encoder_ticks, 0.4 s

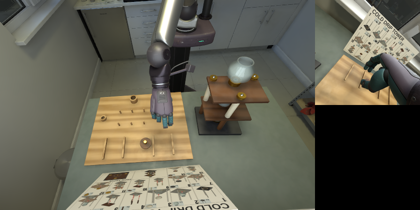R joints 17 44 -4 78 34 27 -46, 682 -167 180, 0 1 -100, 100 0 0, 29, tips 15 25 124, 24 69 125, 6 69 125, -10 40 66, -21 39 59. Torso joints 762. Base. Camera 957 -191 662, -58 -2 -82, 5 100 -5
2247,2544,2003,2937,2437,2354,1525,29,15,25,124,24,69,125,6,69,125,-10,40,66,-21,39,59,762,0,0,2048

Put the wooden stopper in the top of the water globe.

2353,2720,2052,2766,2447,2367,1436,30,15,24,124,24,69,126,6,70,125,-10,40,66,-21,40,59,762,0,0,2048
